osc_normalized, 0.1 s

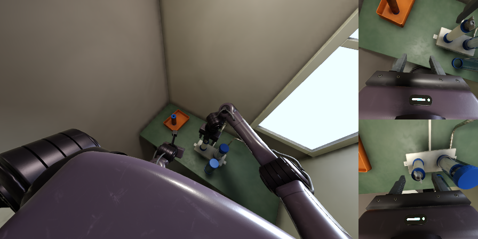R 480 25 164, 0 0 -100, -15 -99 0, 71. L 349 165 174, 49 4 -87, 9 -100 1, 61. Base. Camera 119 34 849, 51 25 -82, 45 -89 0

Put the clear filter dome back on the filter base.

[0.001, -0.004, 0.058, -0.001, 0.001, 0.083, -0.28, 0.000, 0.000, 0.000, 0.000, 0.000, 0.000, -0.10, 0.000, 0.000, 0.000]
